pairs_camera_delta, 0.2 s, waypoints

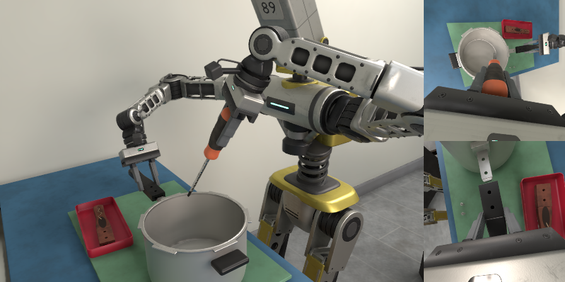R -190 132 1049, 30 95 -9, -84 22 -49, 41. L 19 -14 728, -41 77 49, -15 -58 80, 35. Base. Camera 611, -3 -94 -35

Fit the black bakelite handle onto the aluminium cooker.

R: position x=+1 y=+1 z=-2 rotation rx=+0.1 ry=-0.6 rz=+0.3 grip=-10 | L: position x=+0 y=+0 z=+0 rotation rx=+0.0 ry=+0.0 rz=+0.1 grip=-10 | base forward=+0 left=+0 turn_left=+0.0
